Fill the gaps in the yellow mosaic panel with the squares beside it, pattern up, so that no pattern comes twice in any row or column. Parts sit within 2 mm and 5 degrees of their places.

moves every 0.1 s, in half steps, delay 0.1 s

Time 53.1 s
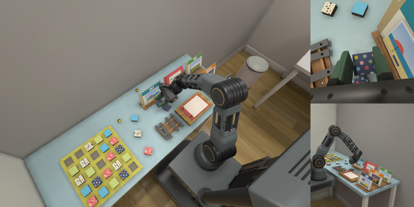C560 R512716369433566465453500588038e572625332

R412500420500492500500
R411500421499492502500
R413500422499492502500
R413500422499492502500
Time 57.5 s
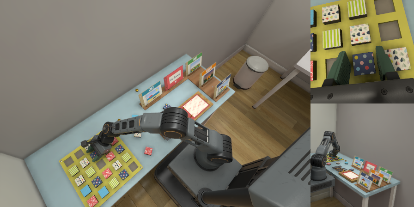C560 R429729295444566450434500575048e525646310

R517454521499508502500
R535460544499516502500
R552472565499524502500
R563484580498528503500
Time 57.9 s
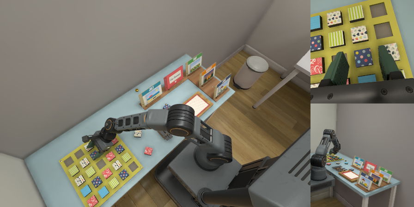C560 R433721300440565453439500579056e531640310

R569492589498532503500
R572500593498534503500
R574500593499534502500
R574502593499534502500
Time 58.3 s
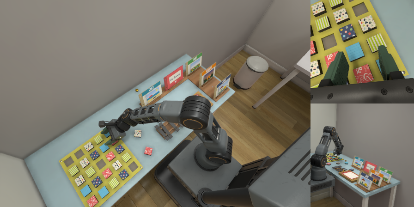C560 R447719318430563467458500591056e543632314

R574502593499534504500
R573506595499534504500
R573508592501534503500
R567516586499532502500
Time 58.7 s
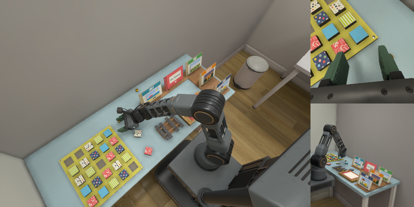C560 R463719337422561485481500598056e553627318

R560522575501528503500
R542522556501520503500
R527518535499512502500
R511514515500506500500
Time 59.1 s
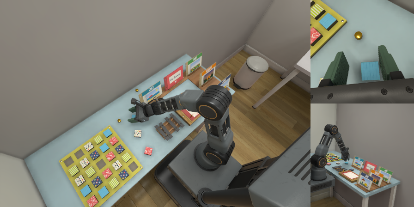C560 R475723352419559500500500600056e557626321

R504510505
hold
hold
hold
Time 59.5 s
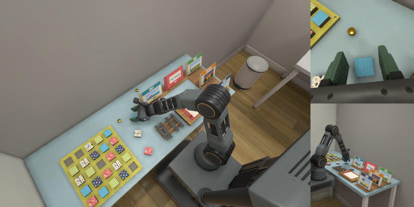C560 R477725354419559502503500600056e556627323

R504510498500502500500
R507520497500504500500
R505526496
R502522497500502500477
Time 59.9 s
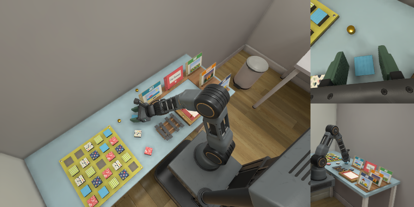C560 R478727354419559504504500600056e555627323

R501516498500500500500
R500508500
hold
hold
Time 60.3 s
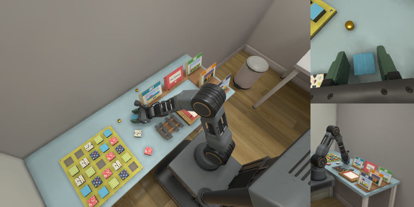C560 R478730354419559504505500600047e553629325

hold
hold
R500490500
R500478500
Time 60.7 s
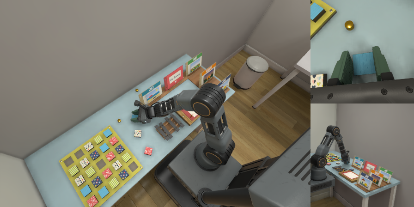C560 R478730354419559504505500600038e553629325

R498462496500498500500
R494452488500496500500
R483452469500490500500
R472462446500482500500
